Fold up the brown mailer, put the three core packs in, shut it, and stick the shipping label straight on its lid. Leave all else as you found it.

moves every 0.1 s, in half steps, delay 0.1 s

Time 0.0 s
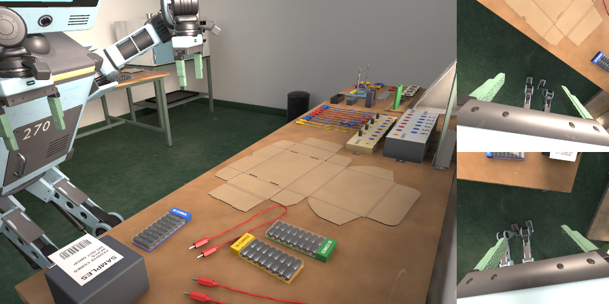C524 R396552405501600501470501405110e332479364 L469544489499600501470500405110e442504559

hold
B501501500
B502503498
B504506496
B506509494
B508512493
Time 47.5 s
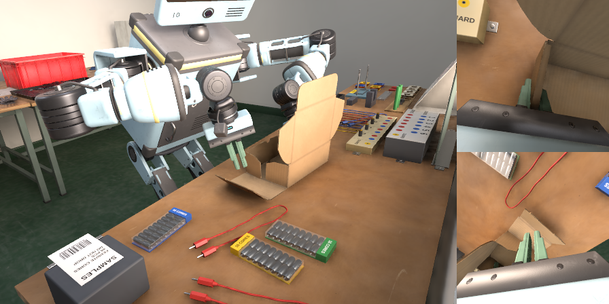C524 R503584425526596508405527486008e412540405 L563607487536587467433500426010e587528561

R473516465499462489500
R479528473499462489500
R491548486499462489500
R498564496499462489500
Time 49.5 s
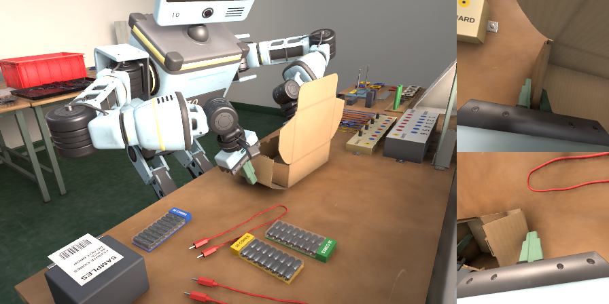C524 R511598431535591523436541435000e417549406 L563607487536587467433500426010e587528561

R525482523498502496500
R524488521497502497524
R524490521496502499500e531488501
R524490521496500502518e534484501
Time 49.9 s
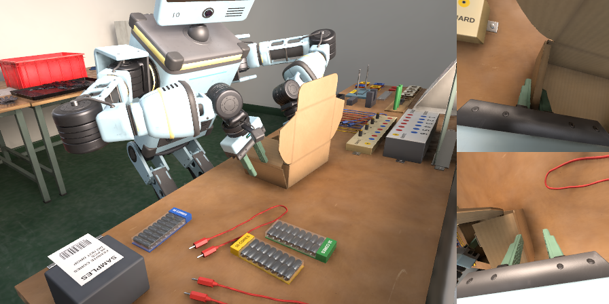C524 R516591437539590520437542435048e421547406 L563607487536587467433500426010e587528561

R525490520495500506500
R525494520492500506503
R533498527487504499500
R538502529481506494494
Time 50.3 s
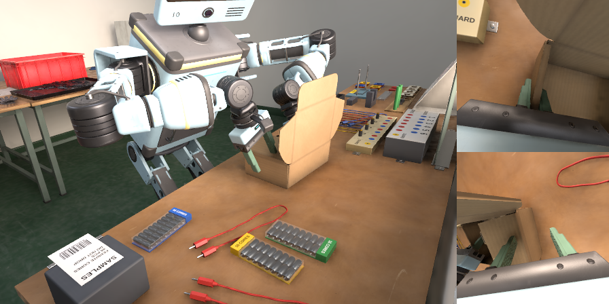C524 R521588442536592516435537433068e429544406 L563607487536587467433500426010e587528561

R540508530474508493500
R537516525470508495493
R526524516466506499500
R514528502463504505490
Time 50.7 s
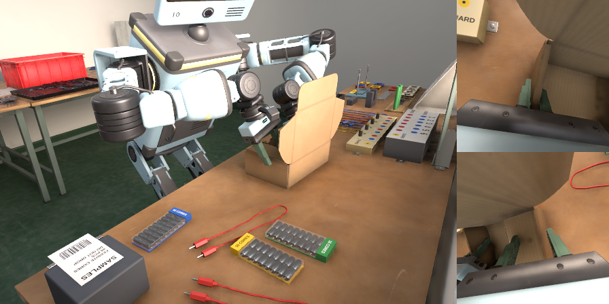C524 R528589448540592501433530432056e441543409 L563607487536587467433500426010e587528561

R504532496465504509500
R504538496468502509486 L501520496497498497500
R498538493475500504500
R498538496484498497490
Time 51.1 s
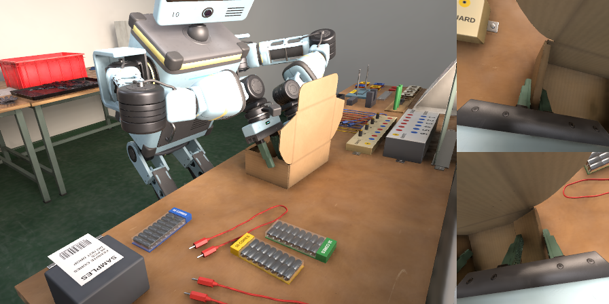C524 R529594447535590474430507429041e452541413 L563607487536587467433500426010e587528561

R494536495494498497490
R496532496501498499485
R494528495501500501500
R497526500501500501491
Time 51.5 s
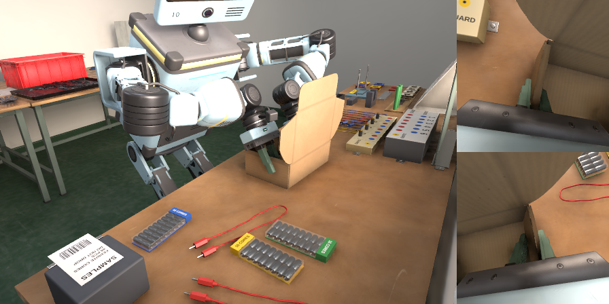C524 R527599445537586464430500428019e452543412 L563607487536587467433500426010e587528561

R499524501500502503492
hold
hold
R502522504500502506500
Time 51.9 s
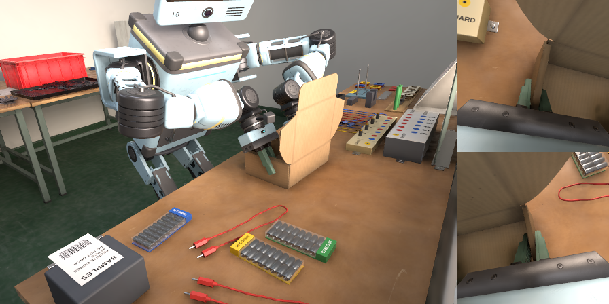C524 R527600444538586465431501428011e451543412 L563607487536587467433500426010e587528561

R502530504500502506497
R502538504
R502546504
R502546504499502504500
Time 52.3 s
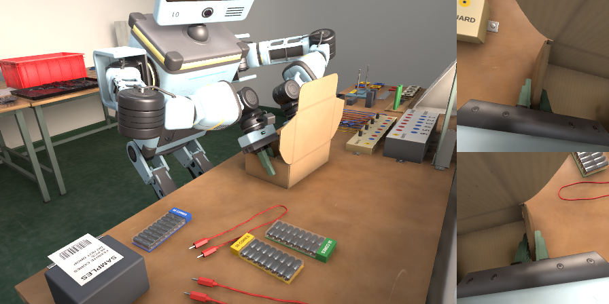C524 R527601444537586465431501428010e450544412 L563607487536587467433500426010e587528561

R503540505
R503540505
R503542505
R504544504
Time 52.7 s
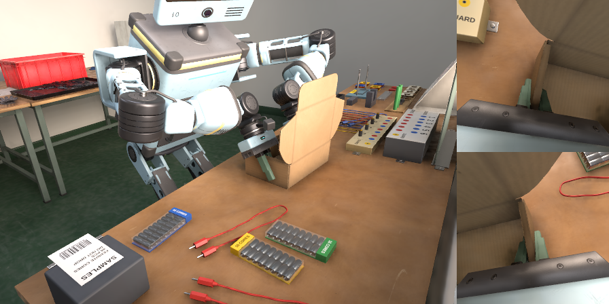C524 R526604444537586465431501428010e450546412 L563607487536587467433500426010e587528561

R504544504
hold
hold
R501518501496502502519e510500504 L503510497497498497519
